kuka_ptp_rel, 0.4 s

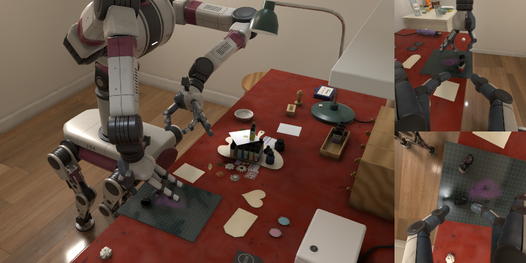R joints 155 16 -33 98 34 -46 -81, 540 -473 56, -1 19 -98, 94 33 5, 42, tips 0 -30 145, 23 101 130, 0 29 146, -23 101 130. L joints 113 8 75 106 31 21 -34, 515 -259 137, 15 -89 -42, -99 -14 -7, 39, tips 0 29 145, 23 -102 129, 0 -28 147, -23 -102 129. Torso joints 90. Camera 1075 -1090 778, -42 72 -55, 86 51 0

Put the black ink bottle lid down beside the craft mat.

R: PTP_REL {A1 -0.65, A2 0.33, A3 0.68, A4 0.38, A5 0.30, A6 1.68, A7 -0.41}
L: PTP_REL {A1 0.01, A2 -0.03, A3 -0.02, A4 -0.06, A5 0.03, A6 -0.05, A7 -0.01}
L: GRIP(39.4)
